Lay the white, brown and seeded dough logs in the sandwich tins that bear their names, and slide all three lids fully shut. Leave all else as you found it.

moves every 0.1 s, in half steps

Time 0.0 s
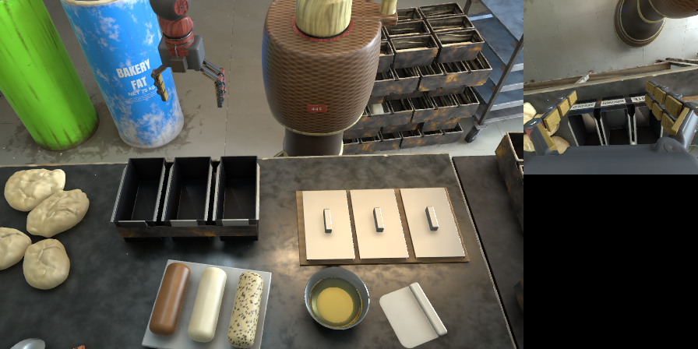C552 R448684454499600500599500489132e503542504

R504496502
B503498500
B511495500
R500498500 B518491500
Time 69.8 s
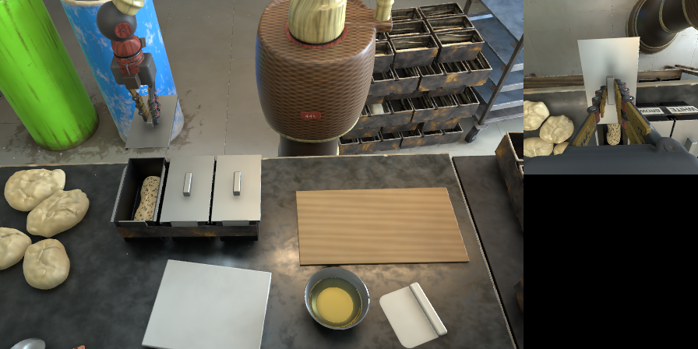C552 R417697456500600500600500499015e479553495

R502494501
hold
R502500496
R502508487499500502500
R500514478
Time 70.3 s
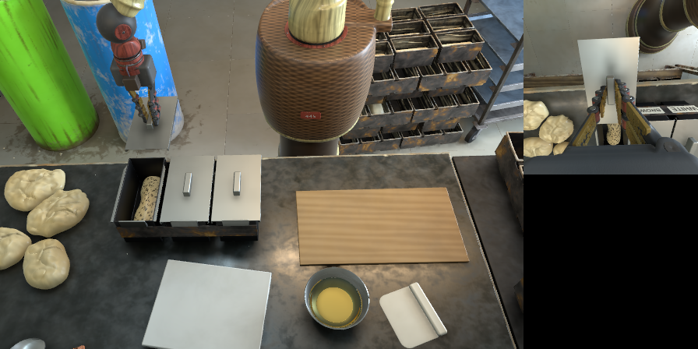C552 R417698455500600500600500499015e479554494

R499514475
R499508475
R502502474
R503496472
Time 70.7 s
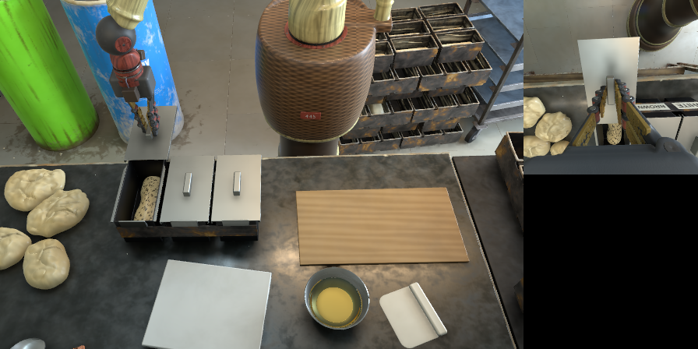C552 R416701449500600500600500499015e477557490

R503496472497500501500
R501496471
R502496470
R500496460
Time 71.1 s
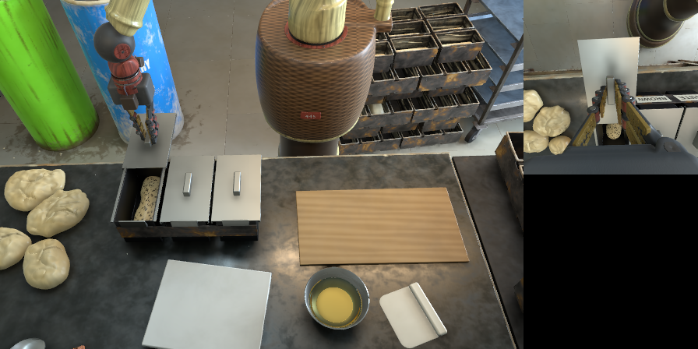C552 R417701443500600499600500499015e477558487

R500496446
R501496436
R501494428
R501494428
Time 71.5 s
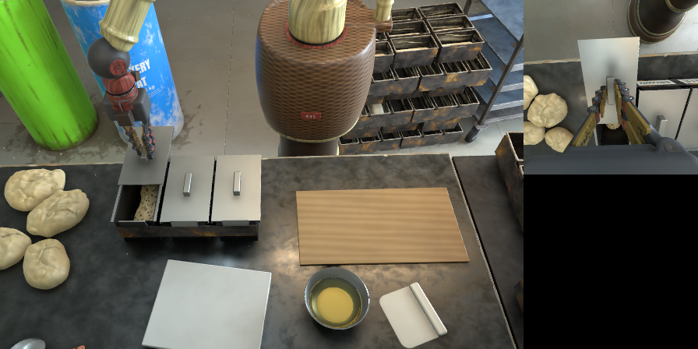C552 R416701428500600500600500499015e476562479

R501496428
R501494428
R501494428
R502496438
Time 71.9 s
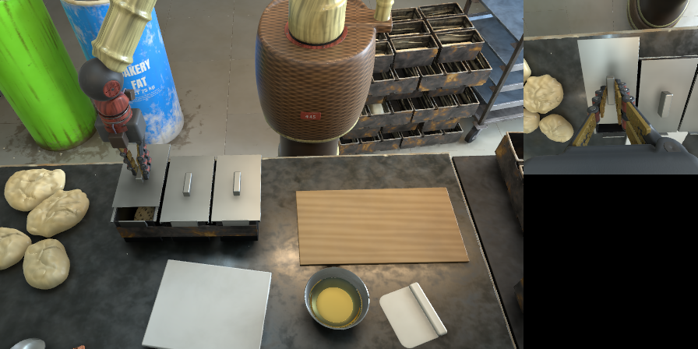C552 R416701412500600500600500499015e475567471

R502496456
R502494470
R502494479
R502494487
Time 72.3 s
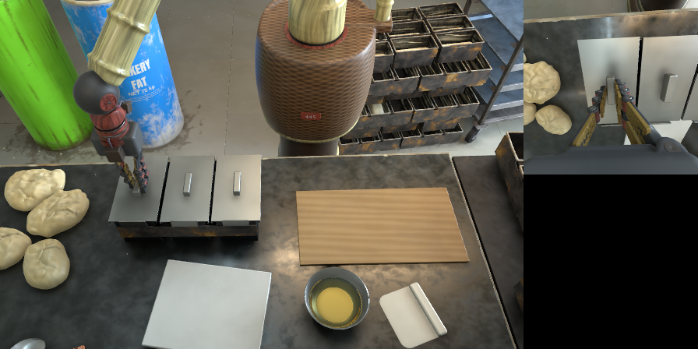C552 R416701404500600499600500499015e475570467

hold
R500494496
hold
hold
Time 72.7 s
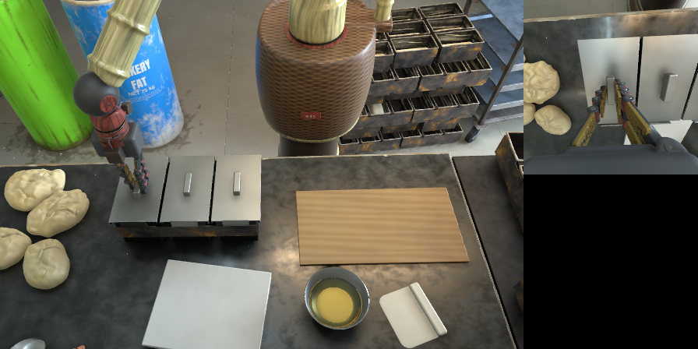C552 R416701404500600500600500499015e475571466

R502496501500500500500
hold
hold
hold
hold
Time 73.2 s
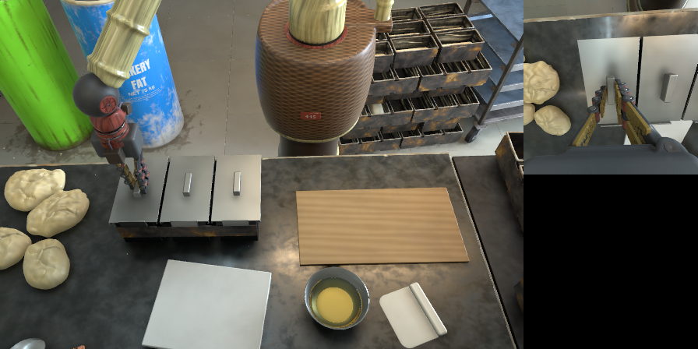C552 R417701404500600500600500499015e475571466

R504494502
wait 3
R501496503500500500510
R501496503500500500507
hold
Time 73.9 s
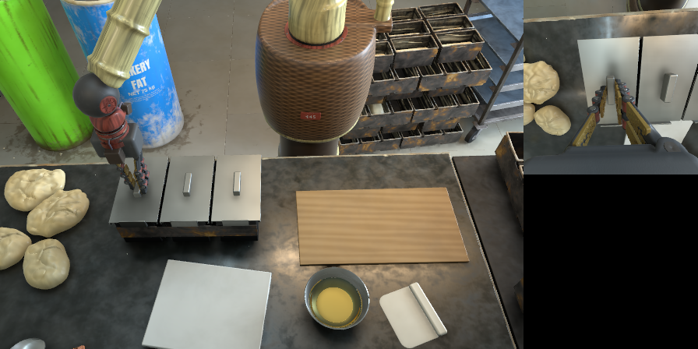C552 R416701404500600500600500499015e475570466

hold
hold
hold
R504494502500500500538
R503474499499500502500
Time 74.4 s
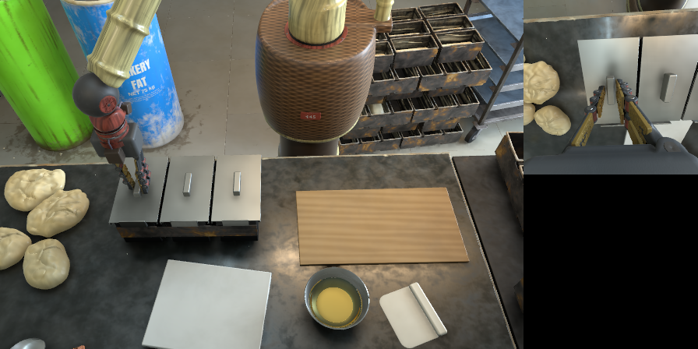C552 R416701404500600500600500499022e475570466

R502448496
R501420503
R503406517
R501408537
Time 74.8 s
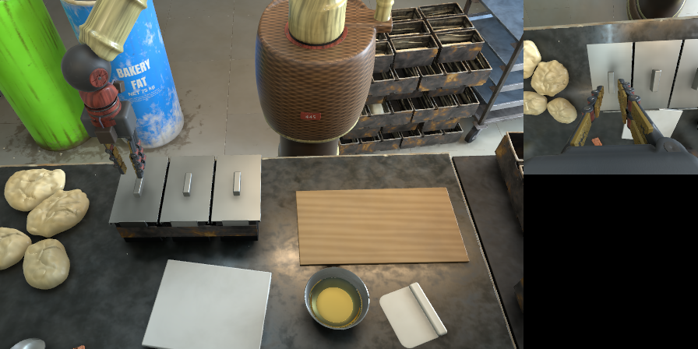C552 R416686404499600499600501499029e479563471

R502422553
R502444553
R503464542
R503482524
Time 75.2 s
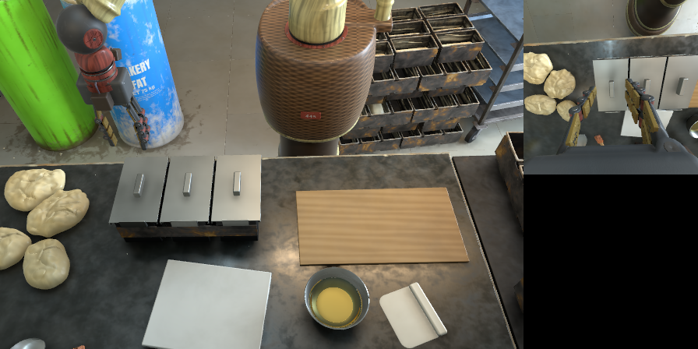C552 R416674415499600499600501499060e483554480

hold
hold
hold
hold
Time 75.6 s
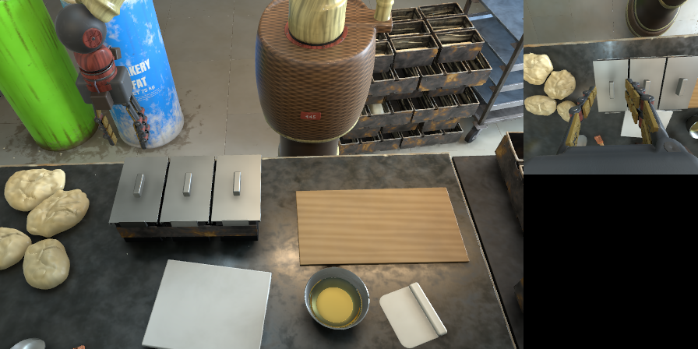C552 R416673415499600500600501499060e483554480

R502494505
hold
hold
R504496502
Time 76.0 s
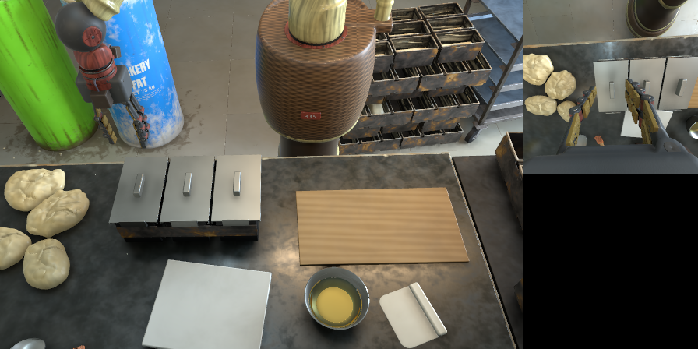C552 R416673416499600500600501499060e483554480

hold
hold
hold
hold
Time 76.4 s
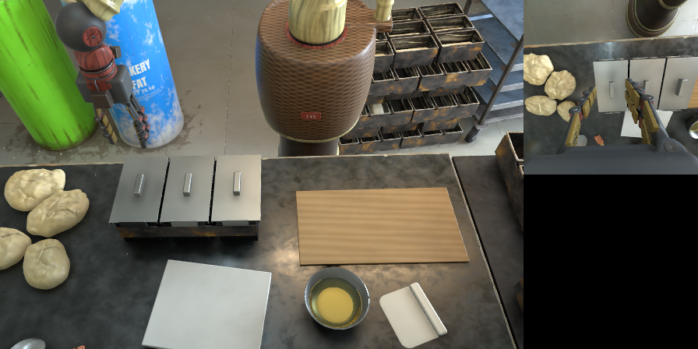C552 R416673416499600500600501499060e483554480

hold
hold
hold
hold
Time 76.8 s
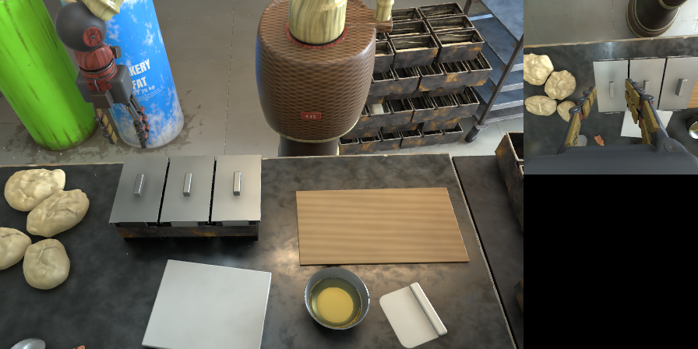C552 R416673416499600500600501499060e483554480

done
